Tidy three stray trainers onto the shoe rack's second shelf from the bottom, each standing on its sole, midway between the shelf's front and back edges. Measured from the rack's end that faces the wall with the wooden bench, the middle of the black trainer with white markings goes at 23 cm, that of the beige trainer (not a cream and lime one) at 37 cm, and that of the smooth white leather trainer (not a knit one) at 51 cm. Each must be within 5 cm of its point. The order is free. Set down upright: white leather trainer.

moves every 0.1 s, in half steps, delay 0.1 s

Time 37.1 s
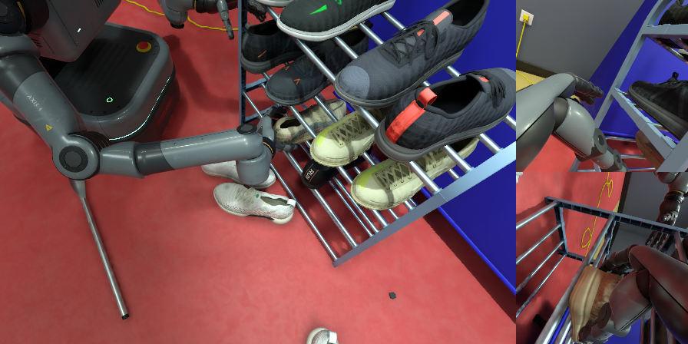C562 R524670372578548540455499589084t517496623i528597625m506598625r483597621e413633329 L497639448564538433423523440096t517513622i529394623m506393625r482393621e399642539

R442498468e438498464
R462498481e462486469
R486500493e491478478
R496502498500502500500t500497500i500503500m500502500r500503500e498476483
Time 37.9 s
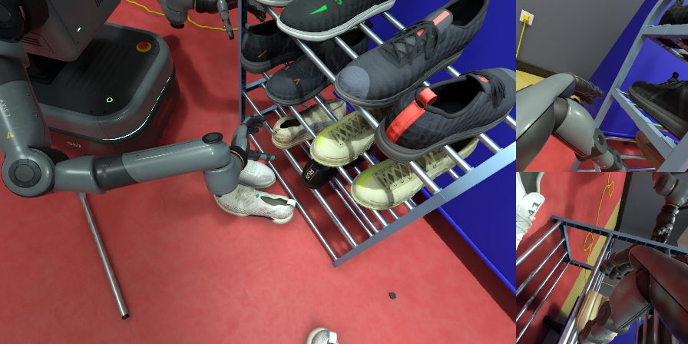C562 R508672365581548534461499592092t517492623i529601625m506601625r483601621e395629317 L497639448564538433423523440096t517513622i529394623m506393625r482393621e399641539

R446566526505532503500
R439568530505534503500
R430562527507534505500e435500493
R422558526510532505500e441488491
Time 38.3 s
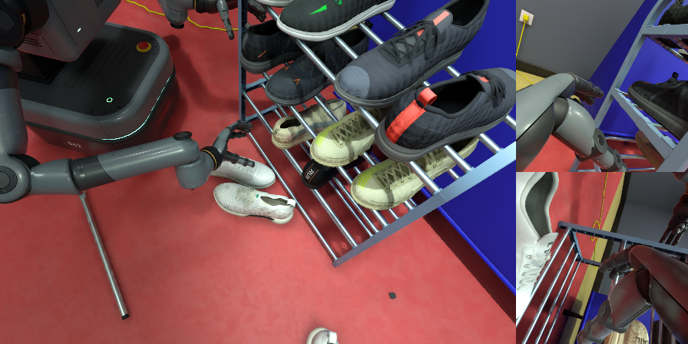C562 R496686370585550516484495599092t517492623i529601625m506601625r483601621e380633316 L497639448564538433423523440096t517513622i529394623m506393625r482393621e399641539

R422548524510530505500e465464478
R422540521510530505500e505434463
R430530511510528505500e516436467
R438526502508524506500e498468486
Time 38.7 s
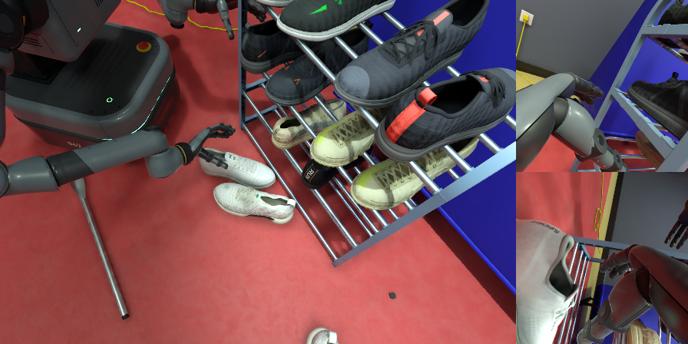C562 R479697375585552500508487599092t517492623i529601625m506601625r483601621e374625311 L497639448564538433423523440096t517513622i529394623m506393625r482393621e399641539

R451518506507516505500
R467512502503512503500
R484504500
R494502500
